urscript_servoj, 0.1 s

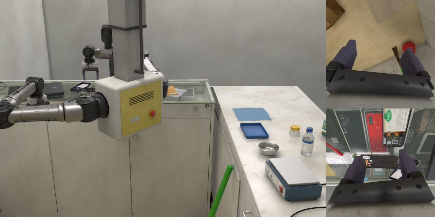R joints 103 30 -93 77 -79 96 -99, 614 -175 125, 0 0 -100, 55 84 0, 72. L joints 90 63 -80 122 95 -98 60, 429 291 57, 0 0 -100, 0 -100 0, 94. Torso joints 270. Base. Camera -1476 1177 866, 67 -64 -36, -69 -72 -1
servoj([1.8032, 0.5170, -1.6180, 1.3377, -1.3872, 1.6805, -1.7361]) # right
rq_move(61) # right
servoj([1.5654, 1.0939, -1.4036, 2.1276, 1.6556, -1.7098, 1.0396]) # left
rq_move(0) # left
set_torso([0.270])
set_base([0.000, 0.000, 0.0000])

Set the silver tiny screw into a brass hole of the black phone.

servoj([1.7884, 0.5038, -1.6442, 1.2542, -1.3986, 1.6567, -1.3404]) # right
rq_move(169) # right
set_base([0.000, 0.000, 0.0003])
